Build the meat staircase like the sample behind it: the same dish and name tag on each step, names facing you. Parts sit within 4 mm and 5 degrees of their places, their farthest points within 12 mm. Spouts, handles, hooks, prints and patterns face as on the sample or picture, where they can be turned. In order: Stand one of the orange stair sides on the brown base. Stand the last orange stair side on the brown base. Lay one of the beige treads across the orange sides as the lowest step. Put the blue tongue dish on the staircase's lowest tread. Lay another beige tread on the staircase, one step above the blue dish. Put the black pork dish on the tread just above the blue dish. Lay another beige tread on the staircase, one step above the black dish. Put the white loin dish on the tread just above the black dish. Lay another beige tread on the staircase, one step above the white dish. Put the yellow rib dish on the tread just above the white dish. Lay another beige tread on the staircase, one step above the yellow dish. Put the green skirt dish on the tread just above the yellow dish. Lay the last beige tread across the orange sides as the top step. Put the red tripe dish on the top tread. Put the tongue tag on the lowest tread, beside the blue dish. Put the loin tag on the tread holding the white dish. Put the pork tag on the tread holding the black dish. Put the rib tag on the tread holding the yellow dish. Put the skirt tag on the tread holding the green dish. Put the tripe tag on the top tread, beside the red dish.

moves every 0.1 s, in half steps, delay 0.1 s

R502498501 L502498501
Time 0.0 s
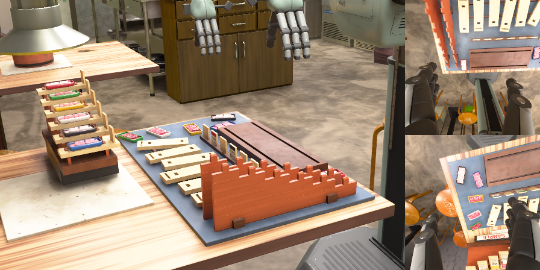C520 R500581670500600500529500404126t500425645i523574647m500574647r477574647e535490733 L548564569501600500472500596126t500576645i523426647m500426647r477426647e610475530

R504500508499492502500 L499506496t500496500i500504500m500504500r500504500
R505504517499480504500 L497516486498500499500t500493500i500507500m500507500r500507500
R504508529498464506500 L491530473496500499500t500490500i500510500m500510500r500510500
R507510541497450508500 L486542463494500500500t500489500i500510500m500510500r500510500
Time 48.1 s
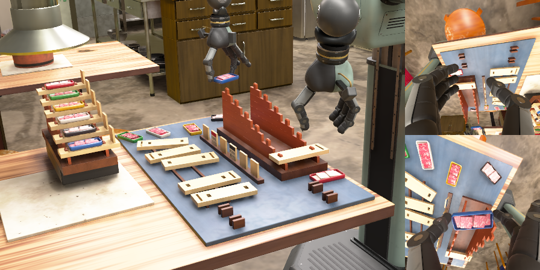C520 R514600660500600499565501576078t500451644i523604628m500546647r477604628e511506732 L561593517495597526401500483053t500536644i523466646m500466646r477466646e637517503

R541474427500432500500e489462416
R541492427501432498500e486478412
R542500425500432500500e487482411
R542508425498430499500e491490406
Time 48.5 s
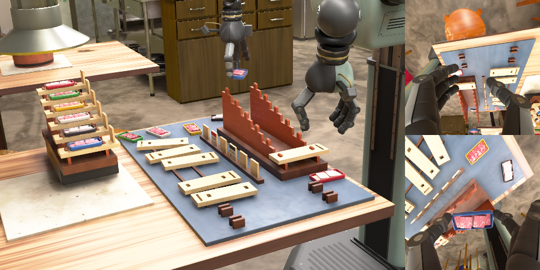C520 R523596644500600500519500598078t500451644i523604628m500546647r477604628e509496714 L561593516495597526401500483053t500536644i523466646m500466646r477466646e637517503

R542512425498430499500 L501498503
R541518427500430500500
R542520425500430500500
R541520427498432499500e503518410
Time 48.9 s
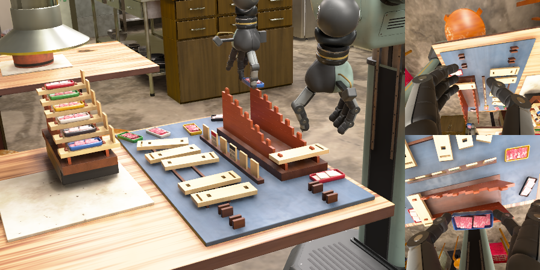C520 R532599627500600501467499594078t500451644i523604628m500546647r477604628e508494692 L561593516495597526401500483053t500536644i523466646m500466646r477466646e637517503

R543522428498432499500
R542524429498432499500
R540526429497432501500
R541526427499430502500
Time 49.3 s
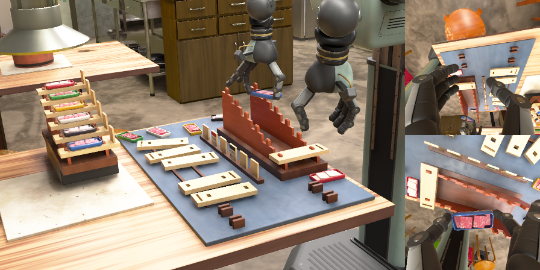C520 R541604611500600500424500565078t500451644i523604628m500546647r477604628e510497672 L561593516495597526401500483053t500536644i523466646m500466646r477466646e637517503

R541526427500432500500
R543530428498432499500
R542532429498432499500
R541532431497432501500
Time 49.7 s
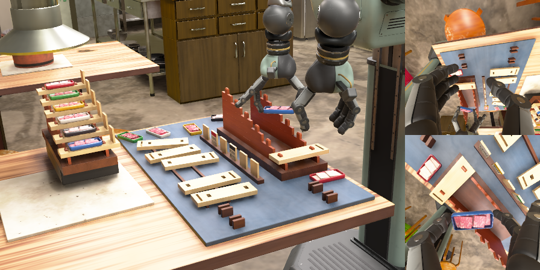C520 R550611595500600500402500520078t500451644i523604628m500546647r477604628e517500653 L561593516495597526401500483053t500536644i523466646m500466646r477466646e637517503

R541534431499432502500
R539538437500438500500
R533542443498446499500
R522544464498464499500
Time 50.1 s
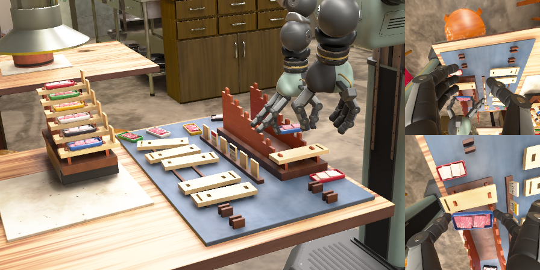C520 R559620579500600501404500471078t500451644i523604628m500546647r477604628e529504637 L561593516495597526401500483053t500536644i523466646m500466646r477466646e637517503

R509540487499484502500
R504524497
R502506501498500499500
hold
